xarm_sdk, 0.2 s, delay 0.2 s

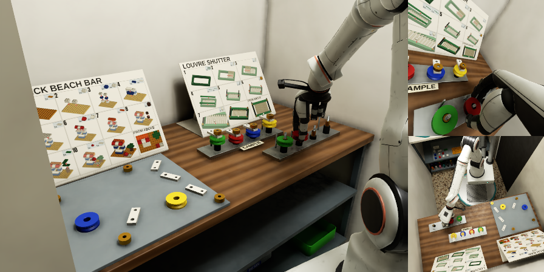R 598 -287 885, 2 -1 -100, 80 -60 2, 46, tips 21 32 177, 34 100 178, 10 99 178, -14 61 79, -31 59 73. Base. Camera -155 471 1330, 81 -41 -41, -45 -89 -1
arm.set_servo_cartesian([597.7, -287.0, 885.3, 178.6, -0.2, 53.3])
arm.set_gripper_position(286)
arm.move_thumb(21.3, 32.1, 176.6)
arm.move_index(33.6, 99.8, 178.0)
arm.move_middle(9.5, 98.7, 178.4)
arm.move_ring(-14.0, 61.0, 79.3)
arm.move_little(-31.1, 58.9, 72.5)
base.move(0.0, 0.0, 0.0)

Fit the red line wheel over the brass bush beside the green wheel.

arm.set_servo_cartesian([598.1, -287.8, 875.9, 178.6, -0.2, 53.3])
arm.set_gripper_position(193)
arm.move_thumb(22.2, 45.3, 174.4)
arm.move_index(33.1, 95.1, 177.0)
arm.move_middle(9.2, 91.6, 175.9)
arm.move_ring(-14.4, 60.7, 79.2)
arm.move_little(-29.8, 58.3, 73.2)
base.move(-0.1, -0.2, 0.0)
